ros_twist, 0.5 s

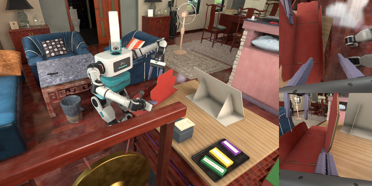R 600 -96 909, -2 92 -38, 100 0 -4, 2. L 427 100 964, 5 -39 -92, -100 -8 -2, 84. Base. Camera 1247 -995 1680, -57 63 -53, 74 67 0

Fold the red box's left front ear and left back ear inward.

right_twist: {linear: {x: 0.000, y: 0.000, z: 0.000}, angular: {x: 0.00, y: 0.00, z: 0.00}}
right_gripper: {position: 0.000}
left_twist: {linear: {x: 0.080, y: 0.160, z: -0.069}, angular: {x: -0.97, y: -0.14, z: 0.29}}
left_gripper: {position: 0.128}
cmd_vel: {linear: {x: 0.000, y: 0.000}, angular: {z: 0.000}}
